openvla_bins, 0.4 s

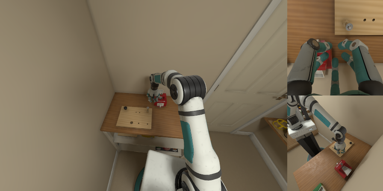R 89 37 930, 0 67 74, -51 -64 58, 34, tips 0 -25 146, 24 -8 147, 14 20 147, -15 20 146, -24 -8 147. Base. Camera 888, 0 -67 -74

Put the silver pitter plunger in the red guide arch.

96 168 126 127 127 128 55 128 128 128 128 128 128 128 128 128 128 128 128 128 128 128 128 128 128
